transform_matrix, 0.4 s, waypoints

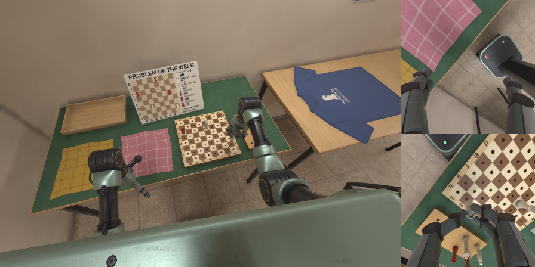R 535 -252 121, 5 6 -100, 63 78 8, 4, tips 0 -10 145, 12 13 146, -12 10 147. L 345 232 158, 0 0 -100, -72 -70 0, 126, tips 0 75 145, 12 -74 147, -12 -74 147. Base. Head -9 57. Camera 122 -11 829, 53 -8 -84, -15 -99 0
right matrix: -0.779 0.625 0.045 0.535 0.627 0.777 0.061 -0.252 0.003 0.076 -0.997 0.121; gripper: 0.004; thumb: 0.000 -0.010 0.145; index: 0.012 0.013 0.146; middle: -0.012 0.010 0.147
left matrix: 0.697 -0.717 -0.002 0.345 -0.717 -0.697 0.001 0.232 -0.003 0.001 -1.000 0.158; gripper: 0.126; thumb: 0.000 0.075 0.145; index: 0.012 -0.074 0.147; middle: -0.012 -0.074 0.147
base: 0.000 0.000 0.000
head: -0.149 0.999

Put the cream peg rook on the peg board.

right matrix: -0.774 0.631 0.047 0.536 0.633 0.772 0.053 -0.252 -0.003 0.071 -0.997 0.090; gripper: 0.000; thumb: 0.000 0.003 0.140; index: 0.012 0.002 0.142; middle: -0.012 0.001 0.143
left matrix: 0.703 -0.711 0.003 0.346 -0.711 -0.703 0.005 0.232 -0.001 -0.005 -1.000 0.158
base: 0.000 0.000 -0.001
